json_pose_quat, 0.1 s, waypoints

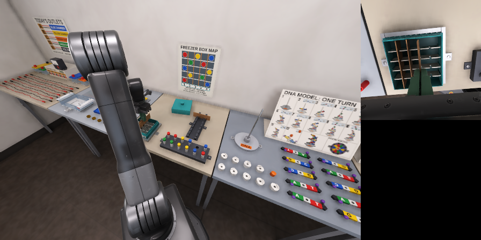R 561 -93 901, 0 0 -100, -77 -64 0, 1. Base. Camera -93 -36 1443, 67 -32 -67, -43 -90 0
{"arm": {"position": [0.561, -0.093, 0.901], "rotation": [0.002, 0.906, -0.423, 0.001], "gripper": 0.001}, "base": [0.000, 0.000, 0.000]}

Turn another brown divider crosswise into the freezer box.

{"arm": {"position": [0.561, -0.094, 0.894], "rotation": [0.002, 0.907, -0.421, 0.000], "gripper": 0.000}}
